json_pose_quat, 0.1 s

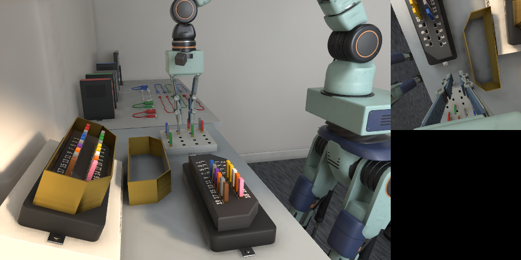R 528 -14 159, 0 1 -100, 100 -1 0, 20. Base. Camera 675 810 394, -20 -93 -31, -98 21 -1
{"arm": {"position": [0.528, -0.014, 0.159], "rotation": [0.002, -0.711, -0.703, -0.004], "gripper": 0.020}, "base": [0.000, 0.000, 0.000]}

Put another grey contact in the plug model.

{"arm": {"position": [0.535, -0.065, 0.157], "rotation": [0.000, -0.712, -0.702, -0.003]}}
